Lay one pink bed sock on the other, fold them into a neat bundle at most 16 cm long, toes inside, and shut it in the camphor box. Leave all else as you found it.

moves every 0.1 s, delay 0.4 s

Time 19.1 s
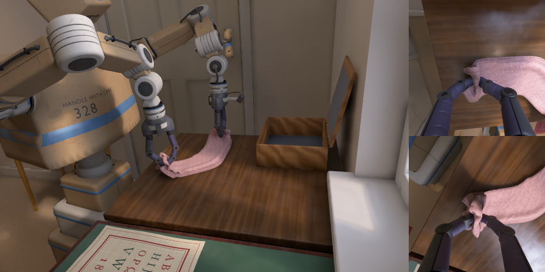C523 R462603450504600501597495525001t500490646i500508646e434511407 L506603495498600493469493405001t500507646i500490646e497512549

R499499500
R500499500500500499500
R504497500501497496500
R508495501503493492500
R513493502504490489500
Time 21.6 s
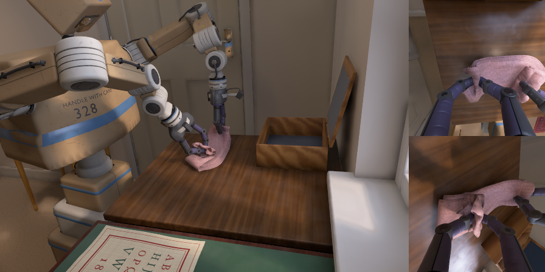C523 R490605469548582531558443558001t500491645i500509647e436521402 L506600494498600494469493405001t500507646i500490646e496510548

R502497503t500490500i500512500
R502498503t500494500i500503500
R502498503
R502498503
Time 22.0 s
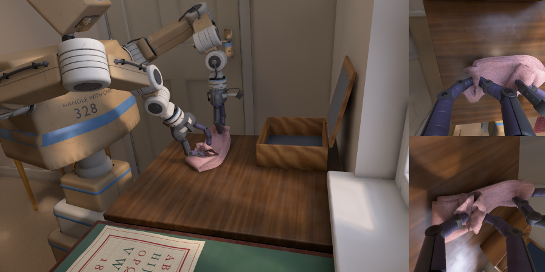C523 R491605470549582531558443558035t500473646i500525646e437522404 L506600494498600494469493405001t500507646i500490646e496510548

R501496502
R499484500t500500501
R497470497e493479495
R494461492t500502501
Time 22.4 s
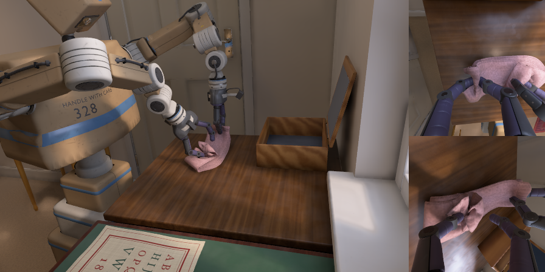C523 R493604471549582531558443558048t500466645i500531646e437522405 L506600494498600494469493405001t500507646i500490646e496510548

R490460486499500501500t500503500
R484468475497500504500
R478477464495500507500 L499498499
R474484457493500509500e482480476
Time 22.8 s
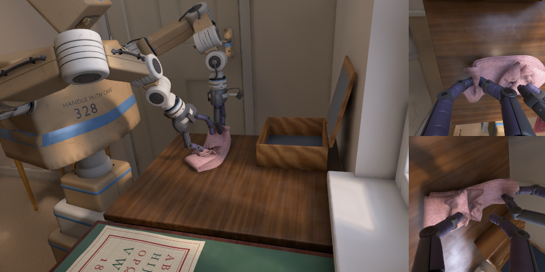C523 R493596471549582531558443558048t500466646i500531646e436518405 L506600494498600494469493405001t500507646i500490646e496510548

R472490456493500510500e481481478
R472492455493500510500
R472493455493500509500
R472493455493500509500
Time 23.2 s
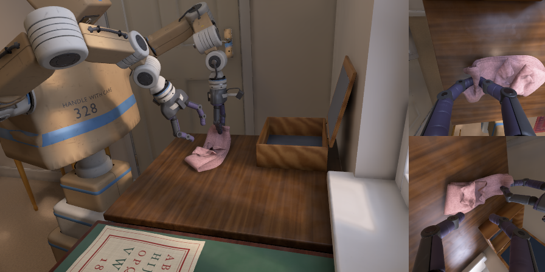C523 R485585460543586527561450561046t500469646i500531646e430507397 L506600494498600494469493405001t500507646i500490646e496510548

R471493454492500510500
R471493454492500510500e479489482
R472493455493501510500e479490484
R472493455493501510500e479492485
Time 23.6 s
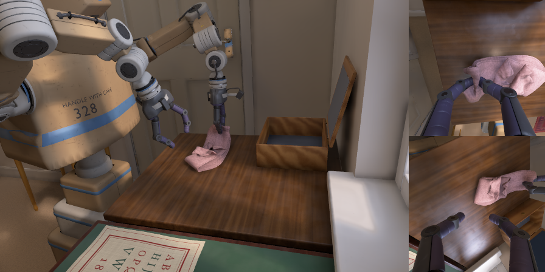C523 R473582442532593519567463565046t500469646i500531646e421500388 L506600494498600494469493405001t500507646i500490646e496510548

R473493456493500509500e480493487
R476494462494500508500
R482496472495500506500
R489498484497500504500
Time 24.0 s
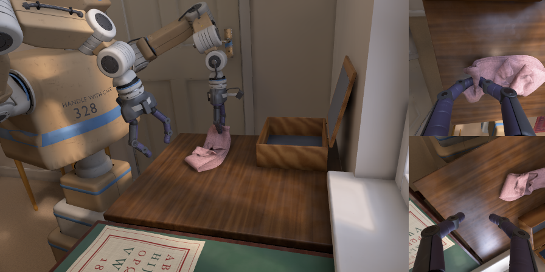C523 R461579424519598511571479567046t500469646i500531646e411496380 L506600494498600494469493405001t500507646i500490646e496509548

R495498494498500502500
hold
hold
hold
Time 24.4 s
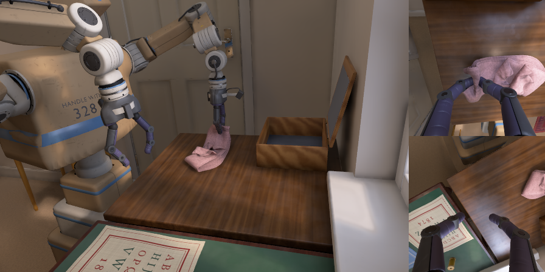C523 R452577410510599504573490568046t500469646i500531646e403494375 L506600494498600494469493405001t500507646i500490646e496510548

hold
L496494490500506499500
L494490479501512499500
L492487470502516499500
L490486467502517499500
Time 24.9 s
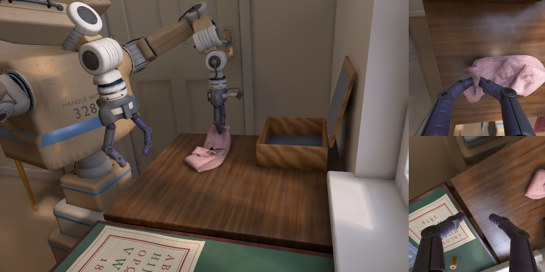C523 R451577409509600503573492568046t500469646i500531646e403493375 L506600494498600494469493405001t500507646i500490646e496510548

L485489467502518498500
L481492467502518498500
L477497470502517498500
L476501473501515499500
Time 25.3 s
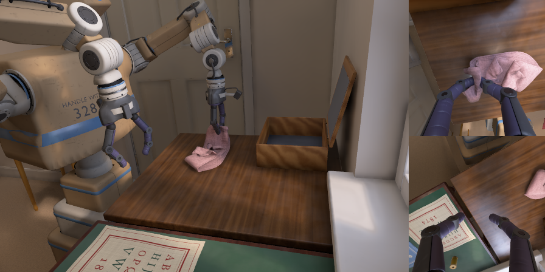C523 R451577409509600503573492568046t500469646i500531646e403493375 L504597487498600495456495410001t500507646i500490646e495507540

R499499501 L478505478500511499500
L483506483500507500500
L485509486
L487511487
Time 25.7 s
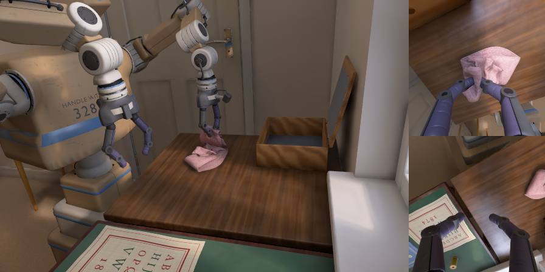C523 R451577409509600503573492568046t500469646i500531646e403493375 L496594474500600499435499424000t500507645i500490646e490504526

L487512487
L488511488t500469479
L491506492t500479487i500533479
L496501496t500500497i500508495
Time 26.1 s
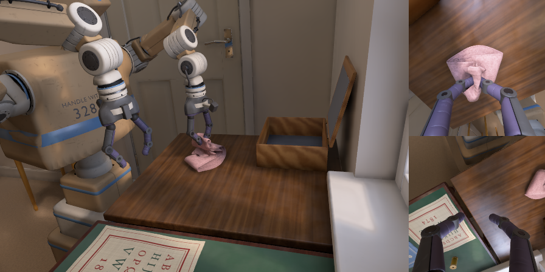C523 R451577409509600503573492568046t500469646i500531646e403493375 L489597466500600500427500432000t500507645i500490646e487506517

L497498499t500516500i500489500
L497498499t500518501i500485501
L496497498t500518501i500482502
L496497498t500507501i500491501
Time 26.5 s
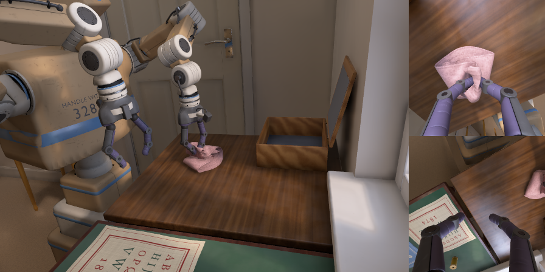C523 R451577409509600503573492568046t500469646i500531646e403493375 L484602461500600500427500432001t500507645i500490646e486509511

L496497498t500501500i500497500
L496498498t500498500i500501500
L497498498
L497496499t500506500i500494500
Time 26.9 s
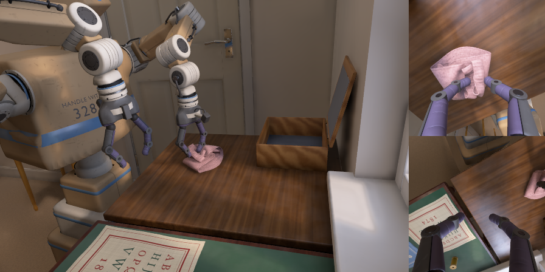C523 R451577409509600503573492568046t500469646i500531646e403493375 L483602460500600500427500432024t500522646i500481646e486509510

L498485500t500518500i500481500
L499474501t500529500i500470500e491483502
L500472502500497500500t500537500i500463500
L502477504500493500500t500531500i500465499
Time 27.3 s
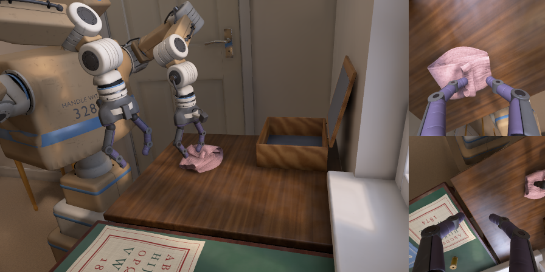C523 R451577409509600503573492568046t500469646i500531646e403493375 L482601458500600500427500432033t500525646i500476647e485509509

L503485504500488500500i500477499
L503492504500483500500t500508500
L503496504500480500500t500505499
L503497504500479500500t500503499
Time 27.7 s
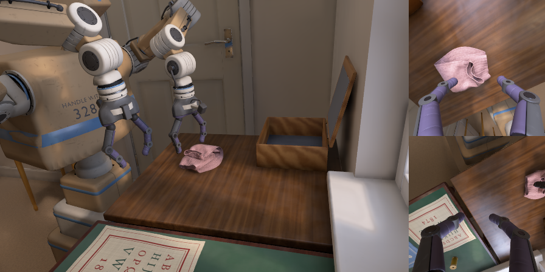C523 R451577409509600503573492568046t500469646i500531646e403494375 L481593458500600500428500431088t500553647i500449648e482503511

L503497505500480500500t500501500
L503498505500480500500
L504498506500480500500
L504498505500480500500e500497502
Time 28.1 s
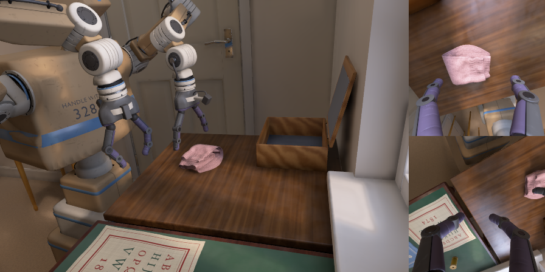C523 R451577409509600503573492568046t500469646i500531646e403494375 L483589459500600500441500419126t500573647i500426647e483502512

L504498505500480500500e499496502
L504497505500480500500
L504498505500480500500
L504497505500480500500
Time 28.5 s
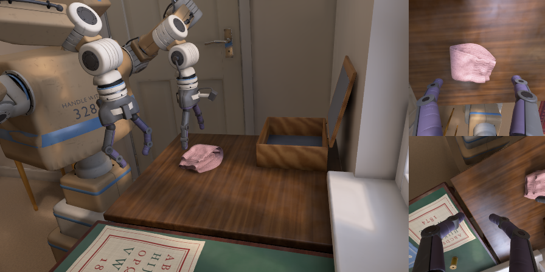C523 R451577409509600503573492568046t500469646i500531646e403494375 L485589461500600500471500404126t500575646i500426647e484503514

L504498505500479500500e500498503
L504498505500480500500e499496503
L504498505500480500500
L504497505500480500500
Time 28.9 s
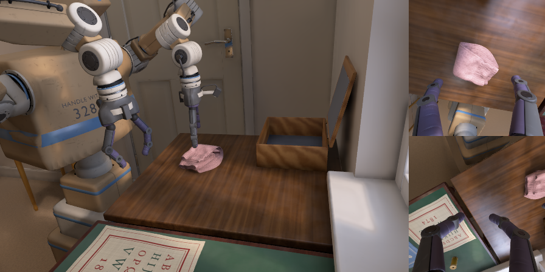C523 R451577409509600503573492568046t500469646i500531646e403493375 L487588463500600500499500400126t500575646i500426647e485503515

L504498506500480500500
L504498505500480500500e501500503
L503498505500480500500e498496502
L503497505500481499500
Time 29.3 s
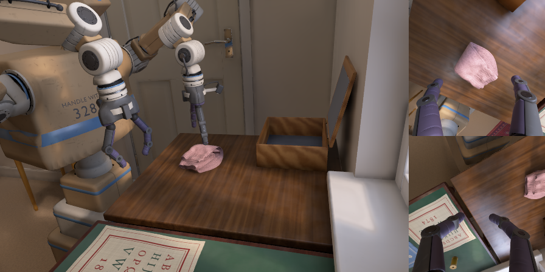C523 R451577409509600503573492568046t500469646i500531646e403493375 L489588464500600500528500404126t500575646i500426647e485502517

L503497504500484499500
L502498503500488500500
L501499502
hold
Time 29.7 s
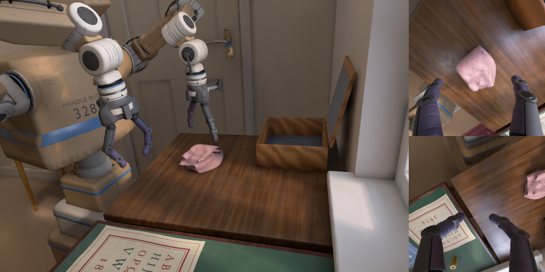C523 R451577409509600503573492568046t500469646i500531646e403493375 L491587466500600500554500416126t500575646i500426647e486502519

hold
hold
hold
hold
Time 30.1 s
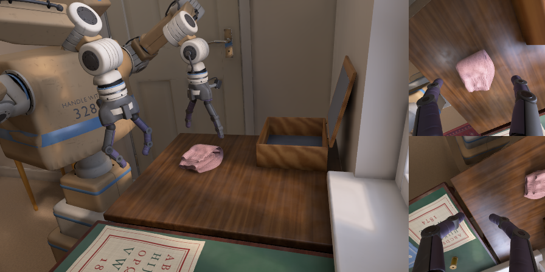C523 R451577409509600503573492568046t500469646i500531646e403493375 L492587467500600500568500427126t500575646i500426647e486502519

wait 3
L499499502
hold
L499499502
hold
hold
L497511500500499500500
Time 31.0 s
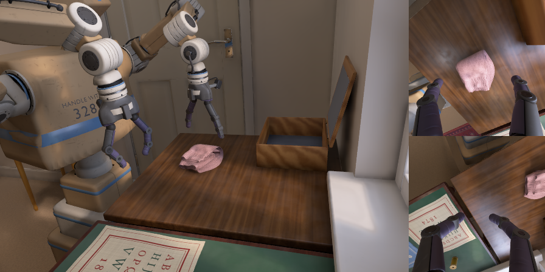C523 R451577409509600503573492568046t500469646i500531646e403493375 L492587467500600500568500426126t500575646i500426647e486502520

L495522498
L494528498
L496525499
L497523500499500500500
L498520500
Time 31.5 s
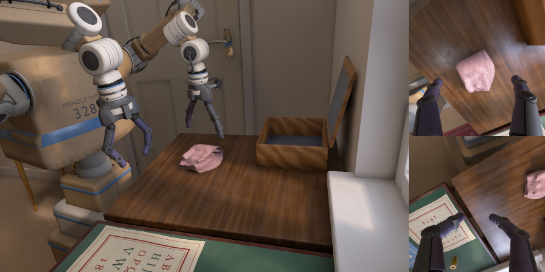C523 R451577409509600503573492568046t500469646i500531646e403493375 L492588467500600500568500427126t500575646i500426647e487503519

L499519501
L499518500
L499519501
L499517501
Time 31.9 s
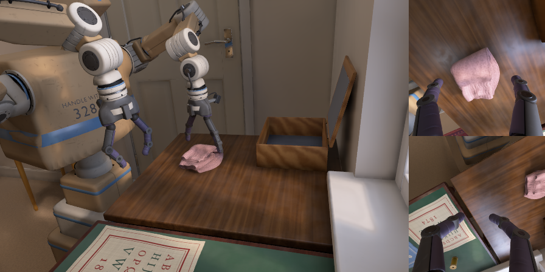C523 R451577409509600503573492568046t500469646i500531646e403493375 L490600466500600500568500427126t500575646i500426647e489509517

L499510501
hold
hold
Lt500494500i500506500
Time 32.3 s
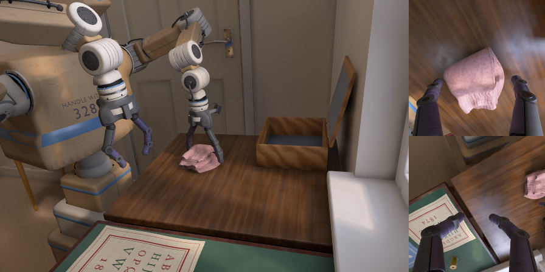C523 R451577409509600503573492568046t500469646i500531646e403493375 L490607466500600500568500427126t500575646i500426647e491515516

Lt500488500i500512500
Li500511500
Lt500491499i500511499
Lt500493499i500511499
Lt500494500i500511500
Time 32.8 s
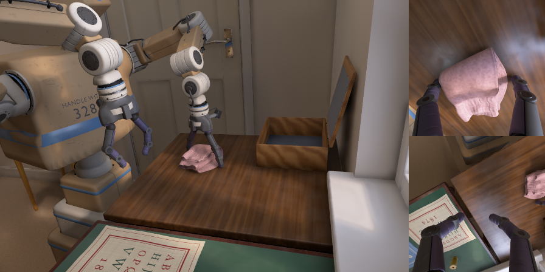C523 R451577409509600503573492568046t500469646i500531646e403493375 L490611466500600500568500427126t500573647i500427647e492517515

Lt500494500i500512500
Lt500494500i500513500
Lt500493500i500512500
Lt500492500i500512500
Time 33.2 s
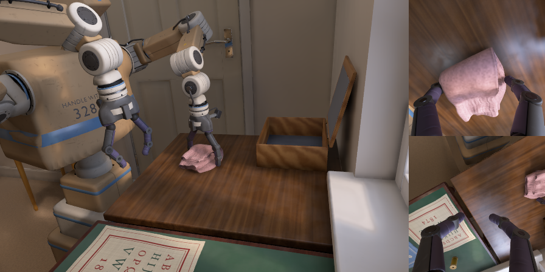C523 R451577409509600503573492568046t500469646i500531646e403493375 L490611466500600500568500427101t500560646i500442647e492517515

Lt500492500i500505500
Lt500492500i500505500
Lt500492500i500504500
Lt500492500
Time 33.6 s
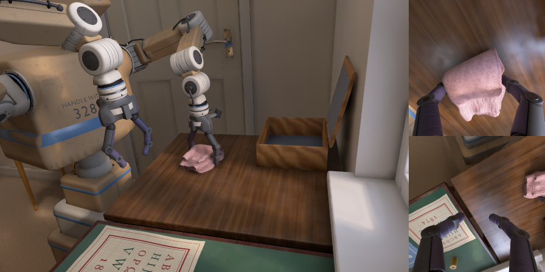C523 R451577409509600503573492568046t500469646i500531646e403493375 L490611466500600500569500427083t500553646i500454646e492517515

Lt500496500i500511499
Lt500482497i500532492
Lt500469491i500547481
Lt500464487i500547476
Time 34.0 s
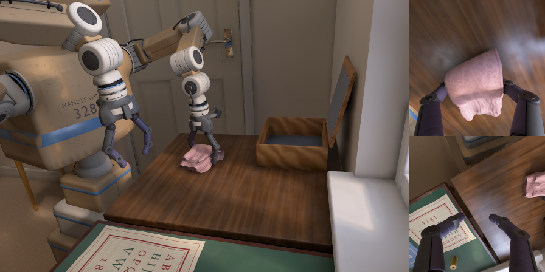C523 R451577409509600503573492568046t500469646i500531646e403493375 L490611466500600500569500427066t500543646i500461646e492517515

Lt500471488i500534481
Lt500475490i500527487
Lt500475489i500527486
Lt500474488i500529483
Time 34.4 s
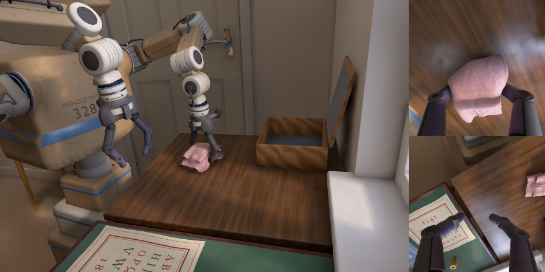C523 R451577409509600503573492568046t500469646i500531646e403493375 L490611466500600500568500427021t500525644i500488641e492517515

Lt500473487i500530481
hold
Lt500472486
Li500531480
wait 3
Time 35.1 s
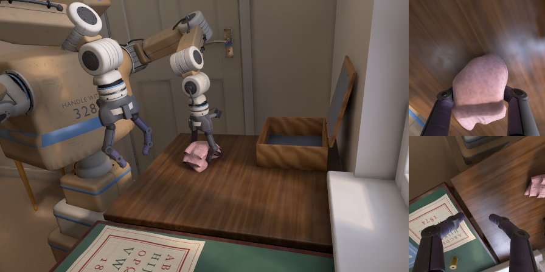C523 R451577409509600503573492568046t500469646i500531646e403493375 L490611466500600500569500427007t500519644i500496640e492517515

hold
L499488501500501500500
L499477501500503499500
L500470501500504499500
L500469501500504499500t500471485
L503469501500506499500e491480501
L505469501501508498500e489478501
L509468502500512497500
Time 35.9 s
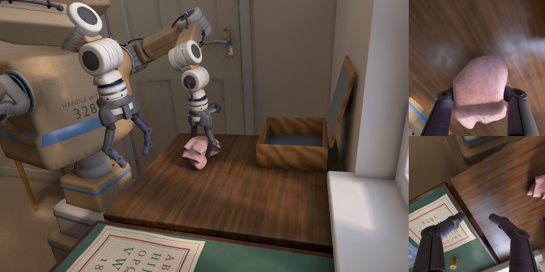C523 R451577409509600503573492568046t500469646i500531646e403493375 L490605466501600499567499425007t500519644i500496640e491514516

L512466502500515497500
L516464502500517496500
L516465502500517496500
L513470502500515497500
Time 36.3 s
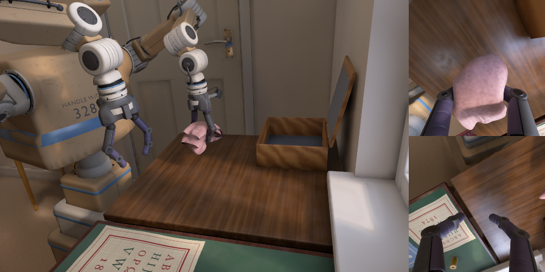C523 R451577409509600503573492568046t500469646i500531646e403493375 L492593466503600500559498420006t500519644i500496640e488505518

L510476502500512497500
L506486502500507498500
L502494501
hold
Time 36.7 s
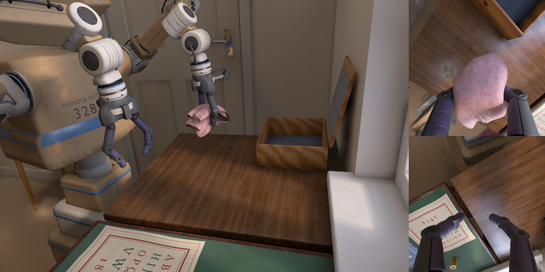C523 R451577409509600503573492568046t500469646i500531646e403493375 L499579466508600498539495408006t500519644i500496640e483497520

hold
hold
hold
hold
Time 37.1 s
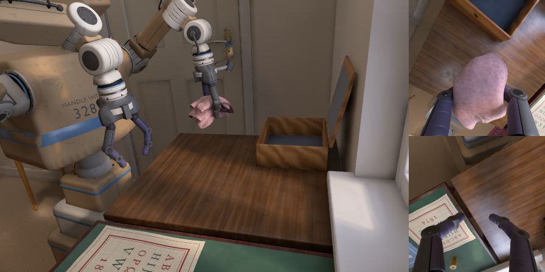C523 R451577409509600503573492568046t500469646i500531646e403493375 L501575466510599497531494405006t500519644i500496640e481493521

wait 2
L513499502500505497500
L528498503501509495500
L540498503501512493500
L544498503501513492500
L548498504501514491500
L547498504501514490500
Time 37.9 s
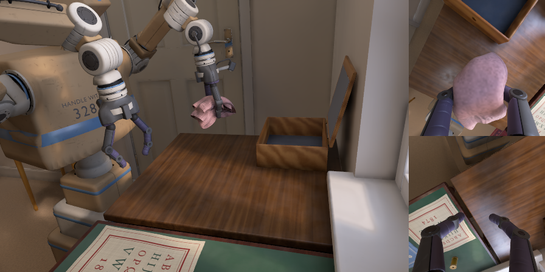C523 R451577409509600503573492568046t500469646i500531646e403493375 L505575466512599497527494404006t500519644i500496640e481493521

L547498504501515490500e510516493
L548497504502515490500e512522493
L548498504502514491500e512525491
L548498504501514490500i500531480e512525490
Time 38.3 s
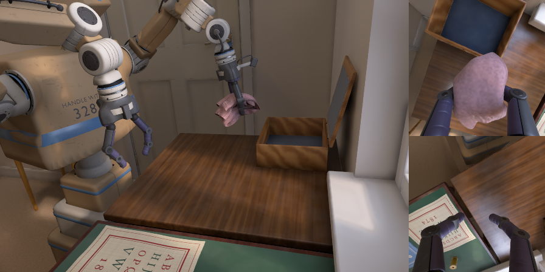C523 R451577409509600503573492568046t500469646i500531646e403493375 L523574467522598495509493401006t500519644i500496640e481495519

L548498504501514490500e510528488
L546500505501514491500e507530483
L539507504501512492500
L530515503501510494500
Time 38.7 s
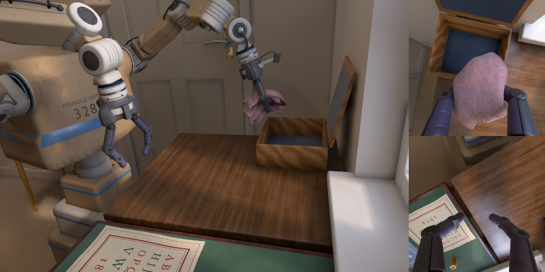C523 R451577409509600503573492568046t500469646i500531646e403494375 L544574467532594492488495401006t500519644i500496640e485502516

L517527502501506497500
L505535501501502500500
L498539501500500501500
L496540502500500502500
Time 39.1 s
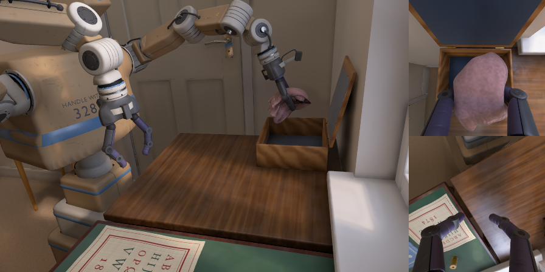C523 R451577409509600503573492568046t500469646i500531646e403493375 L562575467541590486471499404006t500519644i500497640e488513511

L495535502500501502500
L493529502501501502500
L491523503501500502500
L489519504501500503500e501516497
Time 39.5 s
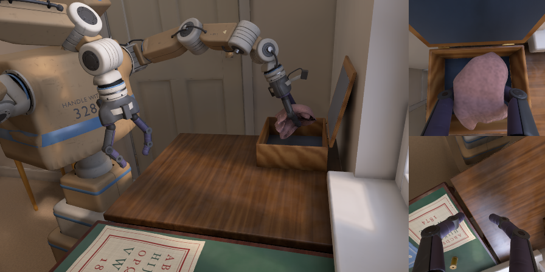C523 R451577409509600503573492568046t500469646i500531646e403493375 L565590467540591486467500405006t500519644i500497640e490522510

L488516505501500503500e502513499
L488515505501500503500t500471485i500530480
L492509504t500486495i500513495
Lt500518504i500474509
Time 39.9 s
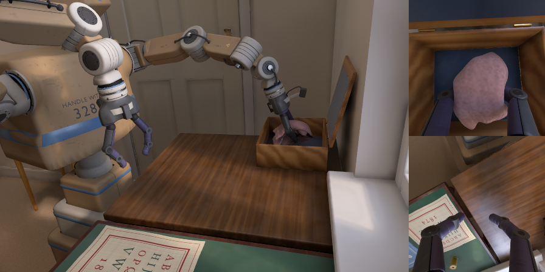C523 R451577409509600503573492568046t500469646i500531646e403493375 L563602468537592487467500405006t500519644i500497640e492528510

Lt500540502i500444507
Lt500542500i500438503
Lt500534497
Lt500513498i500482497
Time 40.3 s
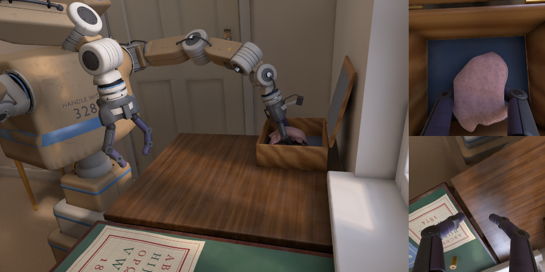C523 R451577409509600503573492568046t500469646i500531646e403493375 L560607469534593488467500405008t500520645i500496641e493531511

Lt500503500i500497499
Lt500498500
Lt500498500
hold
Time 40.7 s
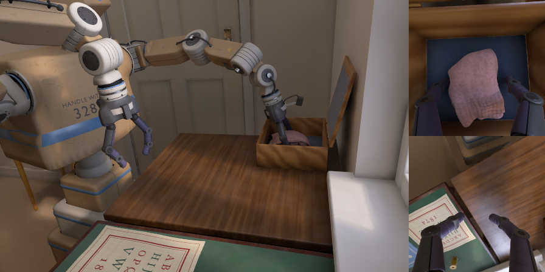C523 R451577409509600503573492568046t500469646i500531646e403493375 L560608469534593488467500406111t500564646i500437647e493531511

hold
L497497502
L496486502
L495474502t500495500i500506500
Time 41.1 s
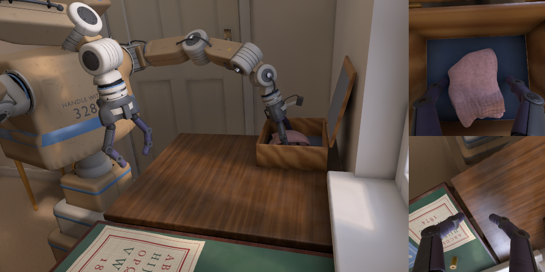C523 R451577409509600503573492568046t500469646i500531646e403493375 L560608469534593488467500406111t500564646i500437646e493531511

L495466502500500501500t500489500i500513500
L495466503501500503500
L496467503501500504500t500492500i500512500
L496469502501500504500t500495500i500512500
L496480501t500495500i500513500
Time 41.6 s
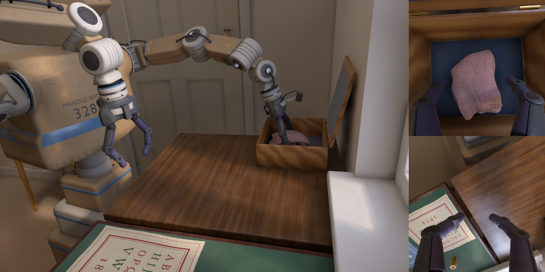C523 R451577409509600503573492568046t500469646i500531646e403493375 L560603469534593488467500406109t500563646i500438646e493527512

Lt500494500i500512500
L497499503t500492500i500512500
Lt500492500i500512500
Lt500492500i500506500
